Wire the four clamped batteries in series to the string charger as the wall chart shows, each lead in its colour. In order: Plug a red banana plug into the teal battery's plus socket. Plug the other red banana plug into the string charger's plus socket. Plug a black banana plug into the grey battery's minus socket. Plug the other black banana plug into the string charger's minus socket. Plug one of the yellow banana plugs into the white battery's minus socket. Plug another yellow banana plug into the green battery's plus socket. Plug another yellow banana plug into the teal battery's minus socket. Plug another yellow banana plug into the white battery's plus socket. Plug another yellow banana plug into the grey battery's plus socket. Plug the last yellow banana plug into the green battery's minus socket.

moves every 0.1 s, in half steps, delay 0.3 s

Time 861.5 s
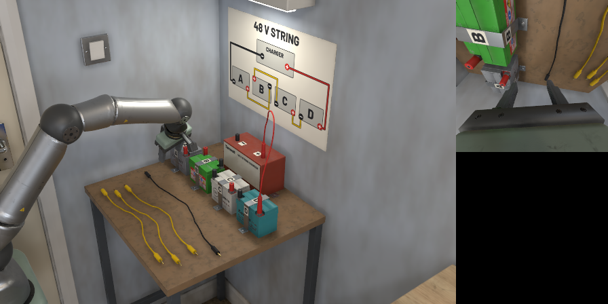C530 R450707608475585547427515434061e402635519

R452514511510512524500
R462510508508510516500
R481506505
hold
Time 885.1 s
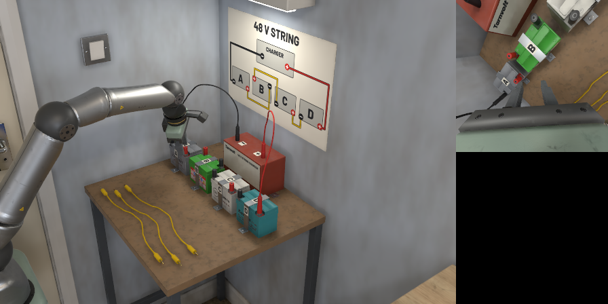C530 R463699604505594532483533407042e400634519

R449516483505520530505
R449516483505520530500
R449514483504522532504
R449514483504522532500
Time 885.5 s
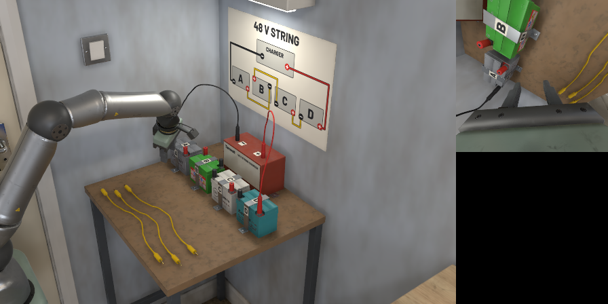C530 R451703601488592537460530414052e398631515

R449516483504520532505
R449516481505520530500
R449516481505520530505
R449514483505520530500
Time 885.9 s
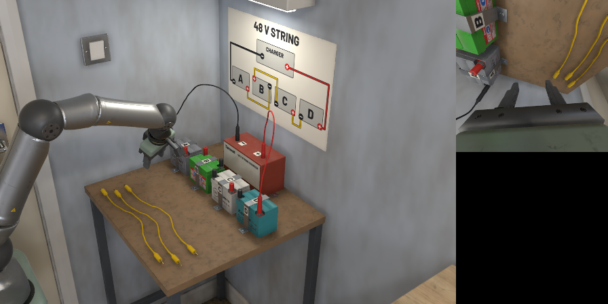C530 R440706597474586544440521423061e395628510

R450516484505520530500
R453516483505518526500
R465512485503512519500
R483506493
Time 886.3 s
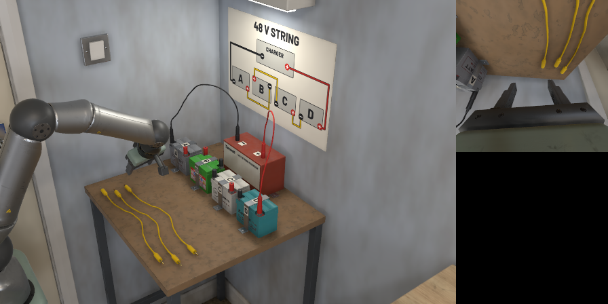C530 R428710593463576553425508435066e392626506

R496502498499500502500
hold
hold
R495516507500500500483
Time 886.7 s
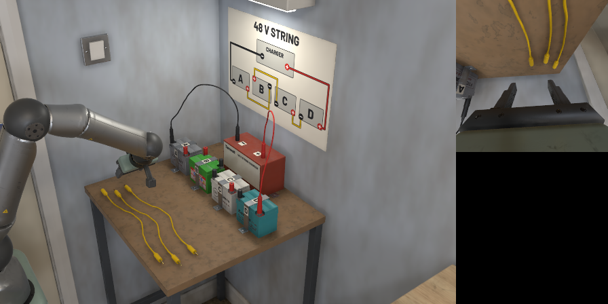C530 R422712591459571557419501441066e389625504

R488532514500500500460
R484546517500498500475
R486554518
R489554515e536520508
R492546510
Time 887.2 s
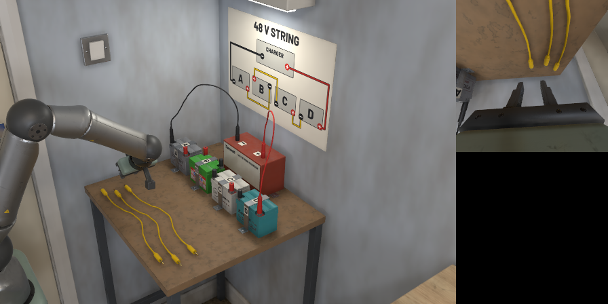C530 R420717593458571557420500440024e393627506

R497536503
R497526501
R500514500
hold
